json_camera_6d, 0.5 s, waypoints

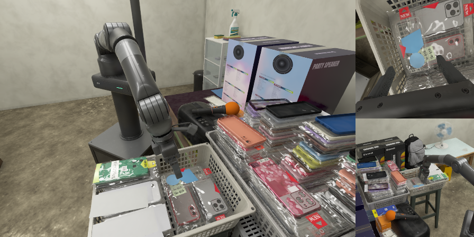R -12 154 596, 24 79 56, 29 49 -82, 93. Camera 715, -3 -85 -53
{"arm": {"position": [-0.012, 0.154, 0.596], "rotation": [0.926, -0.358, 0.117, 0.294, 0.494, -0.819], "gripper": 0.093}}

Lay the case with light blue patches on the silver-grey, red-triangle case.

{"arm": {"position": [-0.019, 0.204, 0.624], "rotation": [0.926, -0.359, 0.117, 0.294, 0.493, -0.819], "gripper": 0.093}}
